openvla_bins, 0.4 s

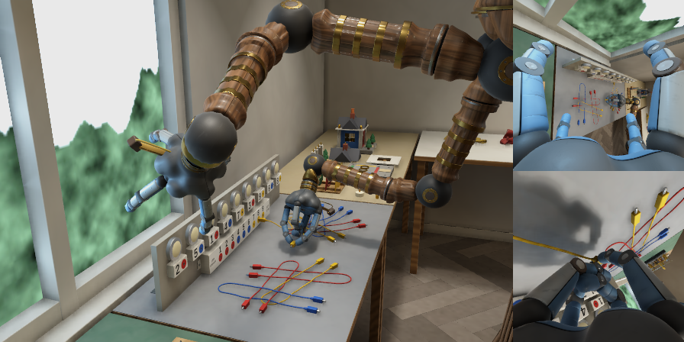R 129 234 1633, -28 91 -32, -37 -41 -84, 0, tips 0 18 151, 13 -1 178, 0 -24 111, -14 -1 178. L -161 24 1005, -32 27 91, -49 -87 8, 195, tips 0 110 179, 110 0 179, 0 -110 179, -110 0 179. Base. Camera 747, -3 -96 -29

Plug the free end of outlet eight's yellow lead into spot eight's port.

128 125 127 128 128 128 0 128 128 128 128 128 128 128 128 128 128 128 128 128 128 128 128 128 128 255 128 128 128 128 128 128 128 128 128 128 128 128 128 128 128
